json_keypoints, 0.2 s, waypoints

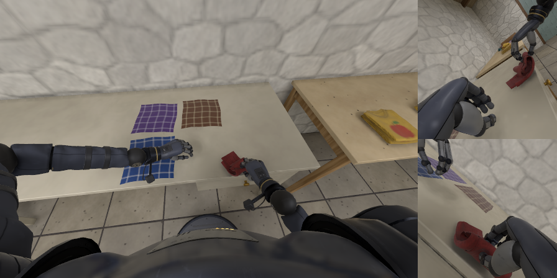R 356 -189 852, 40 9 -91, 89 21 41, 10, tips 16 37 123, 21 61 125, 5 61 124, -12 58 122, -28 59 109. L 440 62 874, 18 -50 -85, -29 80 -53, 8, tips 15 -35 124, 21 -58 125, 4 -59 126, -12 -59 122, -28 -61 109. Base. Head -5 55. Camera 122 -7 1454, 57 -5 -82, -9 -100 0
{"right": {"points": [308.0, -200.1, 961.1, 342.6, -192.3, 845.5, 369.0, -186.1, 857.6], "thumb": [15.7, 36.6, 122.8], "index": [20.7, 61.1, 125.0], "middle": [4.6, 61.3, 124.3], "ring": [-12.2, 57.6, 122.1], "little": [-28.1, 58.9, 109.5]}, "left": {"points": [419.1, 121.8, 975.8, 436.3, 73.3, 866.4, 444.5, 50.7, 881.4], "thumb": [14.8, -35.0, 124.0], "index": [21.1, -58.4, 125.2], "middle": [3.8, -58.5, 125.5], "ring": [-12.4, -58.8, 121.7], "little": [-27.7, -60.6, 109.2]}, "base": [0.0, 0.0, 0.000], "head": [-0.087, 0.959]}

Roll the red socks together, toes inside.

{"right": {"points": [352.5, -187.4, 982.0, 359.0, -185.7, 861.7, 378.0, -179.9, 864.5], "thumb": [16.5, 45.6, 119.8], "index": [20.5, 54.5, 123.0], "middle": [4.6, 58.3, 124.2], "ring": [-12.1, 57.5, 121.8], "little": [-27.9, 59.8, 109.5]}, "left": {"points": [418.9, 122.8, 975.7, 436.3, 74.1, 866.5, 444.5, 51.8, 881.4], "thumb": [14.8, -34.9, 124.0], "middle": [3.9, -58.6, 125.5], "ring": [-12.3, -58.9, 121.6], "little": [-28.3, -61.3, 109.2]}, "base": [0.2, 0.0, 0.001], "head": [-0.082, 0.959]}
